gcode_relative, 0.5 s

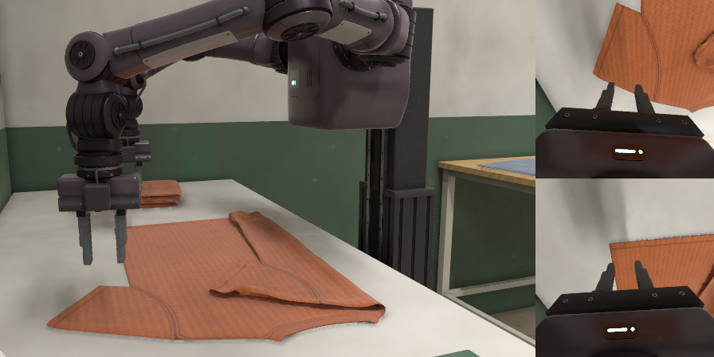R 497 -242 102, 0 0 -100, -100 -1 0, 36. L 575 273 102, 0 -1 -100, -99 16 0, 36. Base. Camera 594 1052 341, -33 -93 -16, -94 34 0

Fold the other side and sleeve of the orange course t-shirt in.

T1 G91 G1 X16.7 Y-3.6 Z-17.1 A0.0 B1.0 C0.0 S35.6
T2 G91 G1 X35.4 Y-3.7 Z-7.7 A0.1 B0.7 C4.1 S36.4
